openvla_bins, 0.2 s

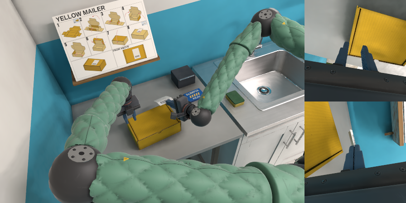R 82 5 1079, -57 -27 77, -24 -85 -47, 0. L -103 86 1053, 12 70 71, 90 -38 23, 29. Base. Camera 956, -12 -69 -71

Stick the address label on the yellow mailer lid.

105 155 116 128 127 126 1 141 110 146 128 129 128 68 128 128 128
